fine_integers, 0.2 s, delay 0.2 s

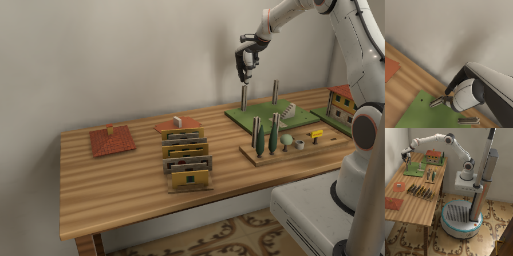R 837 -102 169, 0 0 -100, 100 5 0, 0, tips 21 52 177, 23 79 178, 9 62 106, -14 57 94, -30 55 85. Base. Camera -330 565 621, 84 -30 -46, -35 -94 -3
83722,-10210,16925,21697,22713,-41,0,2109,5195,17697,2296,7903,17805,917,6184,10570,-1368,5706,9398,-2992,5543,8491,0,0,0

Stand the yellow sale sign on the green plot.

83305,-10395,17234,21689,22714,-40,10,2115,5084,17694,2248,8197,17803,917,6182,10579,-1369,5699,9385,-3014,5541,8527,-11,-1,0
